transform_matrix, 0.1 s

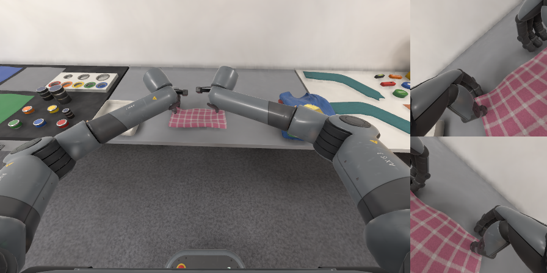R 716 -54 805, -2 -1 -100, 100 -3 -2, 23, tips 17 27 124, 25 67 125, 6 66 125, -14 67 121. L 709 135 805, 0 0 -100, -100 5 0, 25, tips 17 -26 124, 25 -67 125, 6 -68 125, -14 -68 121. Base. Head 0 50. Camera 127 0 1294, 64 0 -77, 0 -100 0
right matrix: 0.034 0.999 -0.017 0.716 0.999 -0.034 -0.012 -0.054 -0.012 -0.016 -1.000 0.805; gripper: 0.023; thumb: 0.017 0.027 0.124; index: 0.025 0.067 0.125; middle: 0.006 0.066 0.125; ring: -0.014 0.067 0.121
left matrix: -0.046 -0.999 0.002 0.709 -0.999 0.046 -0.001 0.135 0.001 -0.002 -1.000 0.805; gripper: 0.025; thumb: 0.017 -0.026 0.124; index: 0.025 -0.067 0.125; middle: 0.006 -0.068 0.125; ring: -0.014 -0.068 0.121
base: 0.000 0.000 0.000
head: 0.001 0.873

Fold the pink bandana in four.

right matrix: 0.035 0.999 0.035 0.718 0.999 -0.034 -0.011 -0.054 -0.010 0.036 -0.999 0.805; gripper: 0.032; thumb: 0.017 0.023 0.124; index: 0.026 0.070 0.125; middle: 0.006 0.071 0.125; ring: -0.015 0.070 0.121
left matrix: -0.045 -0.998 0.045 0.713 -0.999 0.045 -0.007 0.135 0.005 -0.045 -0.999 0.807; gripper: 0.032; thumb: 0.017 -0.023 0.124; index: 0.026 -0.070 0.125; middle: 0.006 -0.071 0.125; ring: -0.015 -0.071 0.121
head: 0.001 0.871
